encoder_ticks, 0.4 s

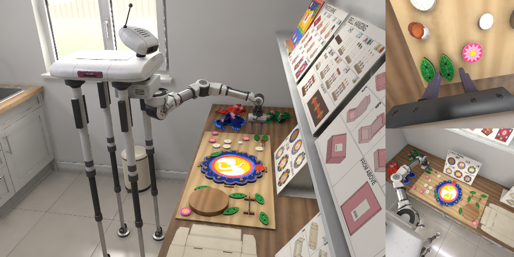R joints -60 98 107 65 -105 -79 84, 802 311 58, -1 -1 -100, -100 -6 1, 44. Torso joints 648. Base. Camera 785 -1657 1005, -18 88 -43, 98 19 -2
1365,3160,3264,2789,857,1153,3007,44,648,0,0,2048

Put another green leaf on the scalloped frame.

1377,3147,3266,2759,865,1157,3019,44,648,0,0,2048
